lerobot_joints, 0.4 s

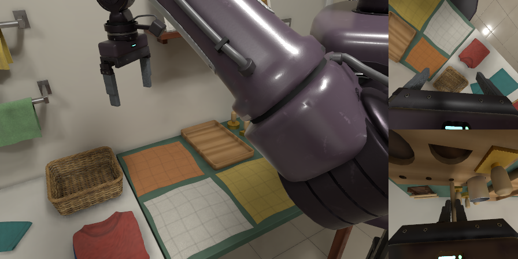R joints 21 108 -113 106 49 -11 99, 241 -605 98, 71 -28 -64, 36 93 0, 11. L joints 131 -1 -117 73 -78 47 158, 512 -17 406, 0 0 -100, 0 100 0, 110. Torso joints 801. Base. Camera 102 451 648, 40 -76 -51, -89 -45 -4
{"right_j1.pos": 21.5, "right_j2.pos": 107.8, "right_j3.pos": -112.5, "right_j4.pos": 106.2, "right_j5.pos": 49.3, "right_j6.pos": -10.8, "right_j7.pos": 99.2, "right_grip.pos": 10, "left_j1.pos": 131.4, "left_j2.pos": -0.6, "left_j3.pos": -117.4, "left_j4.pos": 73.0, "left_j5.pos": -77.7, "left_j6.pos": 47.2, "left_j7.pos": 158.5, "left_grip.pos": 100, "t1.pos": 800.9, "forward.pos": 0.0, "left.pos": 0.0, "turn_left.pos": 0.0}

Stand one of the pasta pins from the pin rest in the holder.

{"right_j1.pos": 21.3, "right_j2.pos": 106.6, "right_j3.pos": -113.3, "right_j4.pos": 105.4, "right_j5.pos": 50.3, "right_j6.pos": -11.1, "right_j7.pos": 99.1, "right_grip.pos": 0, "left_j1.pos": 131.4, "left_j2.pos": -0.7, "left_j3.pos": -117.4, "left_j4.pos": 73.0, "left_j5.pos": -77.7, "left_j6.pos": 47.2, "left_j7.pos": 158.5, "left_grip.pos": 100, "t1.pos": 800.9, "forward.pos": 0.0, "left.pos": -0.2, "turn_left.pos": 0.0}
